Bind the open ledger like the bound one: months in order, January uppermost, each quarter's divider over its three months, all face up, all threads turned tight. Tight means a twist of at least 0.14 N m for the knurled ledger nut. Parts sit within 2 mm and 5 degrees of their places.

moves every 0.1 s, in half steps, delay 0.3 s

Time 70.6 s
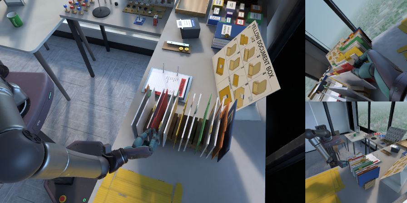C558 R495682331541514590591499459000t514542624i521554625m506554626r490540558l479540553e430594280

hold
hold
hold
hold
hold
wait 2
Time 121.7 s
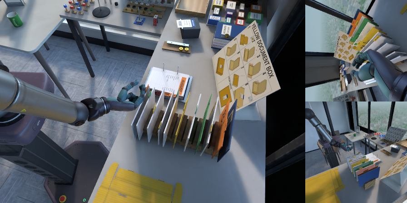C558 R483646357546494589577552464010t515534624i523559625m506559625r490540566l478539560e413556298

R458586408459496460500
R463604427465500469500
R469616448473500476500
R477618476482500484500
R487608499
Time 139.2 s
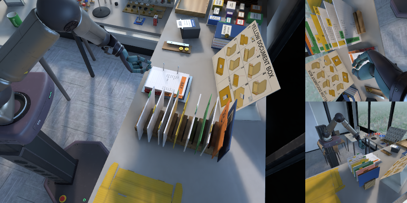C558 R493666408599510512497589455004t515538623i523558625m506557625r491540565l479539559e439572364

R562408385483458471500
R561418378480460471500
R564432370478464470500
R563444365475466468500
R564456359473468467500
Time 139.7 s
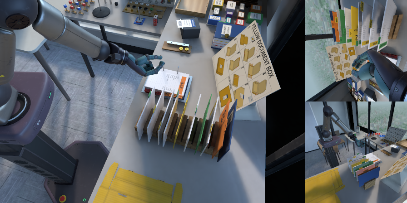C558 R505644389590494543529582450007t515536624i524558625m506558625r491540566l479539560e427554343

R563466356471470468500
R563478353470472469500
R561488352467474470500
R559500351462476470500
R559508351460478470500e516556413
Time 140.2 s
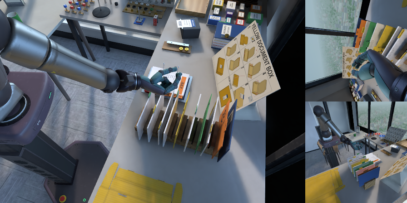C558 R517634366577486562554566447007t515536624i524558625m506558625r491540566l479539560e422552322

R558518353457480471500
R556528356454484472500
R556540360452486475500
R555550365449488476500
R556562372452490479500
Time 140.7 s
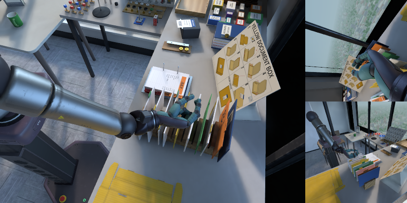C558 R531634333562491578575535444007t515536624i524558625m506558625r491540566l479539560e424561303

R554574383457494483500
R551592402467496489500
R549604425476498492500
R542608458
R536604484492500497500
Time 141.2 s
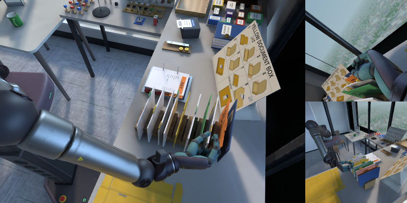C558 R542647307556508582582505444007t515536624i524558625m506558625r491540566l479539560e431578292

R525582506
R517558515
R509530515
R503514511
hold
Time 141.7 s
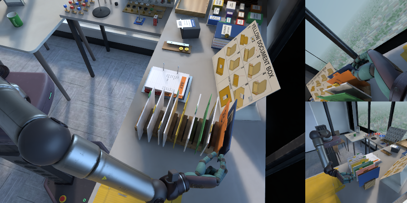C558 R550667300555514582583498445007t515536624i524558625m506558625r491540566l479539560e440599289

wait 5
R498498503
hold
hold
hold
hold
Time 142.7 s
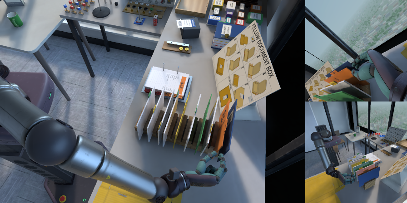C558 R551670302556514582583498444007t515536624i524558625m506558625r491540566l479539560e441602290

R501498510
R506500520
R512502531
R513502536
R511500535
R508500529
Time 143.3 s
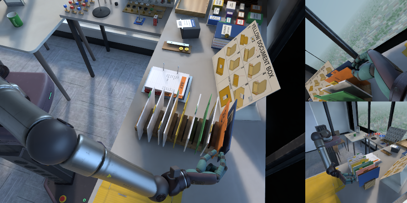C558 R552670304556514582583498444007t515536624i524558625m506558625r491540566l479539560e442602291

R503498518502500501500
R501498510
Rm500500501
hold
hold
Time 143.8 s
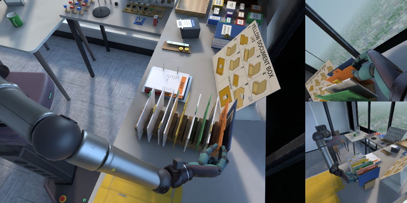C558 R554671309556514582583498444007t515536624i524558625m506558625r491540566l479539560e443603293

hold
Rt500505500i500495500m500494500
hold
Rt500505500i500494500m500494499
Rt501506498i499496499m499496498
R498500503t503521491i498490495m499489494r499500498l500500498
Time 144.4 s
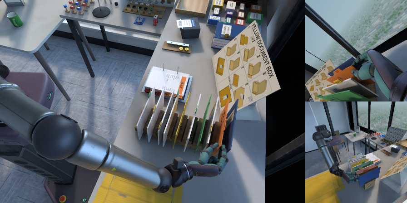C558 R555670310555513582583499444003t515538624i524556626m507555626r491540566l479539560e444603293

Rt505534482i496484492m498483490r500500497
Rt506537479i496482491m498481488r500500497l501500497
R497498501i495481491m497480488r500500497
Rr500500497l501501498
Ri497480490r500500497l501501498
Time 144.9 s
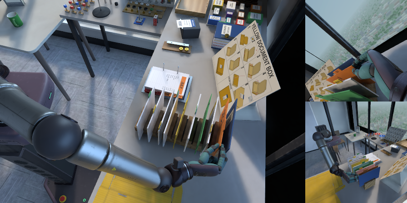C558 R555671310555513582583499444000t515541624i524553625m507553626r490540564l479539558e444603293

Ri496481490r500500497l500500498
Rl500500498
Rr500501497l500500498
Rl501498501
hold
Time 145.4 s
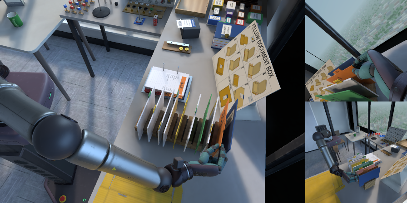C558 R555671310555513582583499444000t515541624i524552625m507553626r490540559l479540554e444603293

hold
hold
Rl501500500
hold
hold
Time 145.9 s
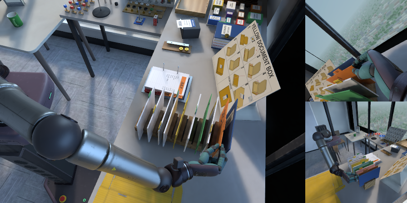C558 R555671310555513582583499444000t515541624i524552625m507553626r491541557l479538554e444603293

hold
hold
hold
R495492492
R494484487
R490464482
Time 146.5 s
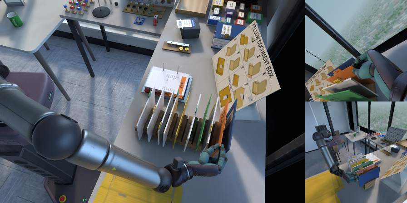C558 R555671310555513582583499444000t515541624i524552625m507553626r491541557l480538554e444603293

R490442482
R492414486
R495392490
R496376495
R496364500
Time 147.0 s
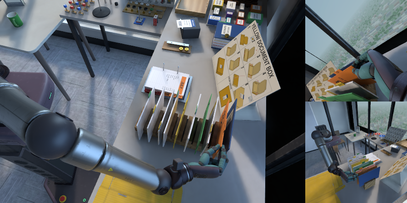C558 R554666308555513582583499444000t515541624i524552625m507553625r491541557l480538554e442599293

R496358502
R495358504506500501500
R492366509514504504500
R488380516525506506500
R482400529534510509500
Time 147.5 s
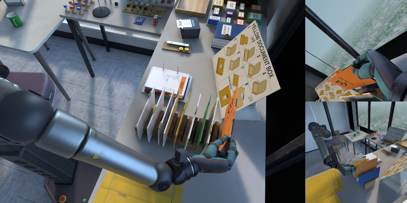C558 R553639306556513582583499444000t515541624i524552625m507553625r491541557l480538554e436582295

R475422541540512511500
R467444557544514513500
R460464569545514514500
R454482578546514517500
R451494583546514517500
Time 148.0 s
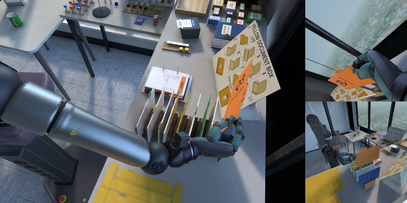C558 R551618311560501580579515441000t515541624i524552625m507553625r491541557l480538554e428567300

R449504586545516518500
R447512589545516518500
R446520591542516519500
R444524595542518519500
R441530595541518521500
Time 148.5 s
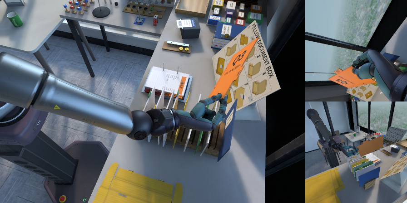C558 R542615326569484570569542442000t515541624i524552625m507553625r491541557l480538554e421557307

R440534597543518522500
R439538599542520524500
R437542602540520523500
R435546605539522524500
R434552607538522526500e506490574
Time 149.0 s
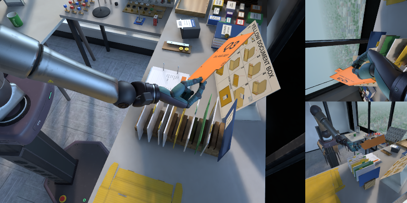C558 R532620345580475555555567451000t515541624i524552625m507553625r491541557l480538554e418551317

R432556611536524525500e508496578
R429560611534526526500e514504577
R428564613531528526500e520512574
R427568610529528525500e527518573
R428572608527528524500
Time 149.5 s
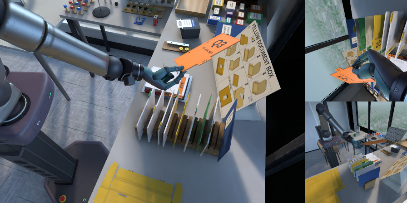C558 R521629364590477538538585463000t515541624i524552625m507553625r491541557l480538554e419548331

R429576607523528524500
R429580604520530522500
R428584601516532519500
R427588598513532517500
R430592593508532517500
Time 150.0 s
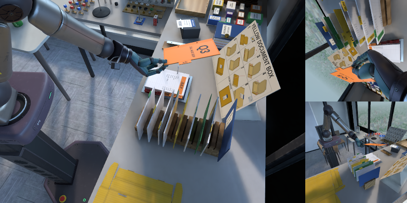C558 R507645388598489514514596477000t515541624i524552625m507553625r491541557l480538554e424552346

R433598586505532515500
R437600576503532511500
R444594560502528508500
R454580544501520506500
R468552525501512503500
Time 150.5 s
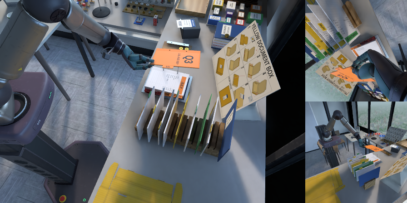C558 R494664407600500491498599483000t515541624i524551625m507553625r491541557l480538554e434566364

hold
hold
hold
hold
hold
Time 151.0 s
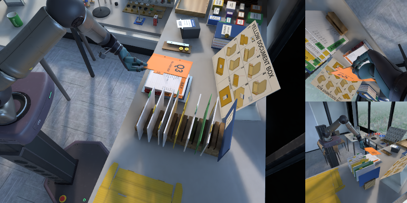C558 R487677414598504480493598484000t515541624i524551625m507553625r491541557l480538554e438579377

hold
R499498497
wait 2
R499510494506498501500
R499522490512498503500
R499532490517496506500
R499536490517496506500
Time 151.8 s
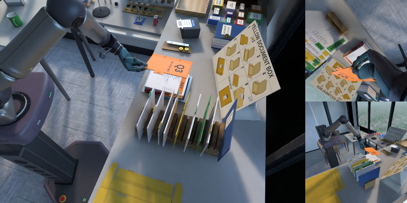C558 R487677414598504480493598484000t515541624i524551625m507553625r491541557l480538554e438580377

R500534493513496506500
R499530494
R498518496
hold
hold
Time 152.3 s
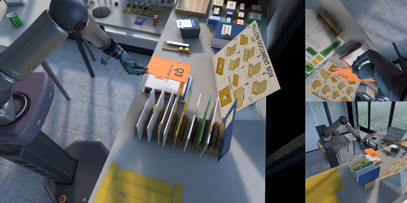C558 R487683413598509482490599493000t515541624i524551625m507553625r491541557l480538554e440581374

hold
hold
R496502500499498497500
R496506500
R496510500499496497500
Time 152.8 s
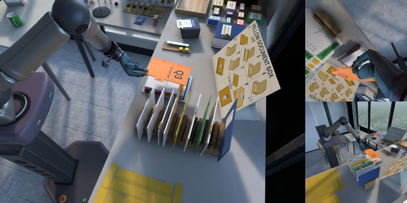C558 R487686413598510483489599494000t515541624i524551625m507553625r491541557l480538554e441582374

R497514498499498497500
R497516498
R498516499
R498518499
R498522499
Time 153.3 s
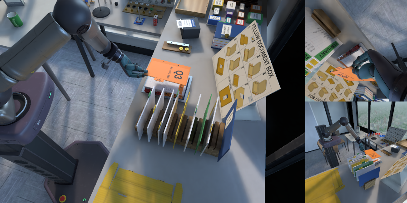C558 R487688413598509484490599493000t515541624i524551625m507553625r491541557l480538554e441584375

R497532498
R498540499500500500500
R497544498494500506500
R497542498488500511500
R498534499478500520500
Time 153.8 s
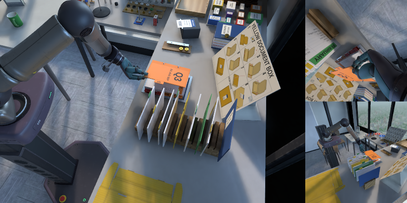C558 R487693413598508484491599493000t515541624i524551625m507553625r491541557l480538554e442587377

R498528499473500525500
R498522499469502528500
R496516500471502527500
R496510500480500521500
R497506498488500511500
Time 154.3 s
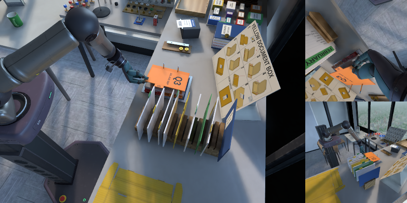C558 R487701413597517483480596482000t515541624i524552625m507552625r491541557l480538554e444594379

hold
hold
R497498498
hold
Rt503528486i496485493m498487492l499500500
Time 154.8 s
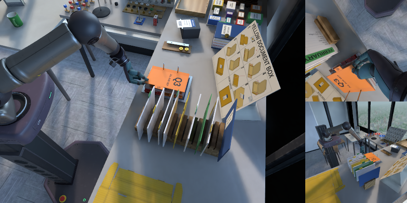C558 R487703413595525480470591471000t516541624i524554625m507551625r491541557l480538554e445597380

R497496498t501510496i499495498m499495497l499500500
R495494497t500499500i500501500m500501500l501500500
R488492500t500497500i500503500m500503500l501500500
R479490503t500496500i500505500m500505500
R463492510t499493500i500506500m500509500r500499504l500500503
R454494514t499495500m499507500
R462496512t499498500r499501505
Rr499501504l500500501
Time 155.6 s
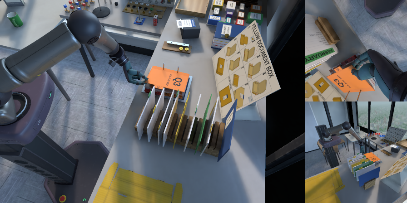C558 R486703413595525480470591471004t516537624i524557626m507555625r491541557l479538554e444597380

Ri500499500r500500504l500500501
Rr500499503
Rr500500502l501501501
Rr500500501
R499494497500498500500i499499500l500501502
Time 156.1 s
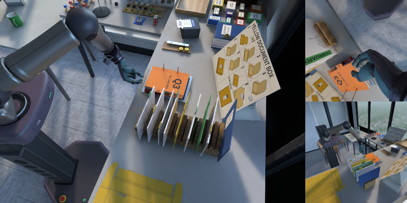C558 R480702416595525480470591471014t515533624i524562626m506561625r490541563l479538557e443596382

R505472496498490499500t500505499i499496499m500498499l500501501
R512444491498480499500t500502500i500498499m500498500
R521412485494466499500t500505499i500496499m500497499r500500499
R527390479492454497500t500498500i500501500m500501500r499500500
R532376471491446495500t500504499i499498500m500498499r500500499
R534372464491442492500t500497501i500502501m500502501r500500501
R534370453489440488500t500503500i500499500m500499500r500500499
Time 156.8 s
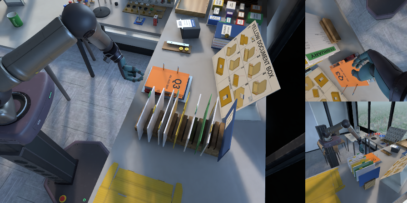C558 R482695415596525488473590467007t515536624i524558625m506559625r490540566l479539559e442589379

R536370442489440484500t500498501i501502500m500500501r500500501
R535374428487442480500
R534378415486444477500
R530386399484446473500
R529396384483448471500t500499500
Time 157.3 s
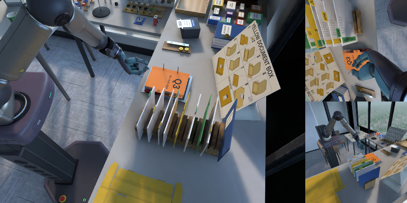C558 R489670410595519525494589454006t515537624i523557625m506559625r490540566l479539559e435565361

R524414369480452468500
R521430360479456466500
R514450351477460465500
R509466348477462462500
R504484345473466460500
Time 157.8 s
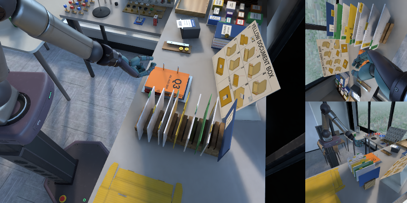C558 R496647391582508557528581449009t515535624i524559625m506559625r490540566l479539559e419548339

R501500343470468458500
R498518344467472458500
R496532347464476456500
R493546355461480457500
R491560363458484458500
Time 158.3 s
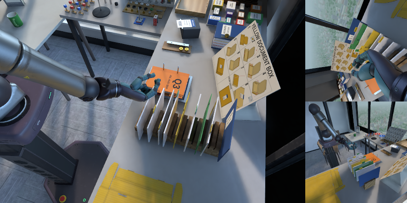C558 R498640361566501575560560447009t515535624i524559625m506559625r490540566l479539559e413548315

R490576376457488459500
R490590388458490462500
R492606410461494469500
R493618435468496476500
R497618467479500485500
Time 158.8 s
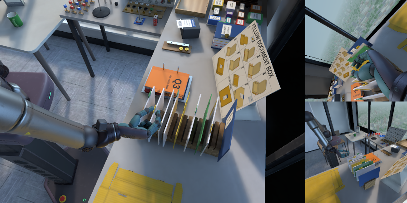C558 R498650332556505583580524444009t515535624i524559625m506559625r490540566l479539559e416562293

R501610494487500490500
R504586512e544586490
R506560520
R504534517
hold
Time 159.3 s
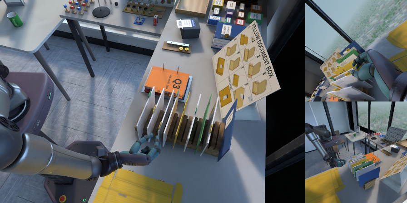C558 R497672319555513582583499444009t515535624i524559625m506559625r490540566l479539559e426585281

hold
hold
hold
hold
hold
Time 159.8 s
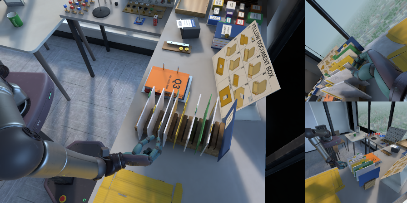C558 R498681322555514582583498444009t515535624i524559625m506559625r490540566l479539559e430593281

R498500503
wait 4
R501498510
R505498522
R509498531
R511500535
R509500534
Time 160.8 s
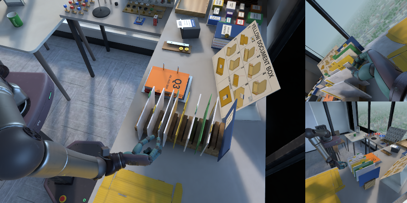C558 R498681322555514582583498444009t515535624i524559625m506559625r490540566l479539559e430593281

R508498529
R503498518
hold
hold
hold
